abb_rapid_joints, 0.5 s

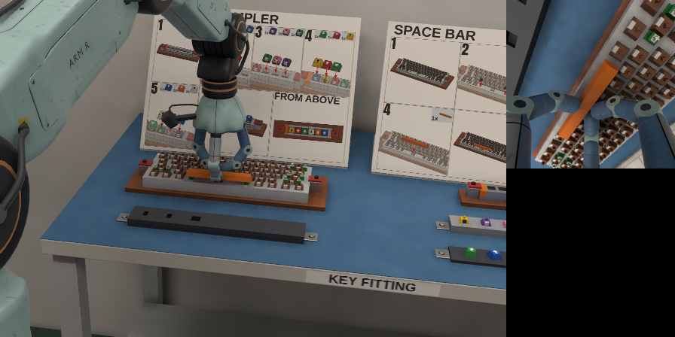R joints 10 58 57 0 58 -10, 628 -120 840, -2 -2 -100, 100 1 -2, 10, tips 0 -22 133, 6 5 132, -7 5 132. Torso joints 280. Base. Camera -449 -301 1387, 89 10 -44, 13 -99 4
MoveAbsJ [9.9,58.2,57.0,-0.2,58.5,-10.2], vmax, fine, tool0;
g_MoveTo 9.9;
Set_thumb [0.0,-21.7,133.3];
Set_index [6.4,5.5,132.2];
Set_middle [-6.9,5.4,132.5];
Set_torso [280.0];
Set_base [0.0,0.0,0.0];

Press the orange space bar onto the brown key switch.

MoveAbsJ [9.9,57.4,57.2,-0.2,59.0,-10.2], vmax, fine, tool0;
g_MoveTo 13.2;
Set_thumb [0.0,-22.6,133.7];
Set_index [8.0,6.0,132.1];
Set_middle [-8.4,6.0,132.5];
